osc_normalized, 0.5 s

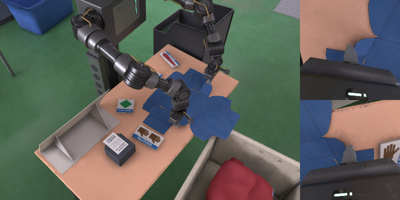R 606 -206 38, 0 0 -100, -2 -100 0, 0. L 613 182 38, 0 0 -100, -1 -100 0, 0. Base. Camera 935 -927 1252, -36 51 -78, 82 57 -1

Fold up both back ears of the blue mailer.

[-0.001, 0.207, 0.155, 0.000, 0.000, 0.000, 1.00, -0.004, -0.209, 0.152, 0.000, 0.000, 0.000, 1.00, 0.000, 0.000, 0.000]
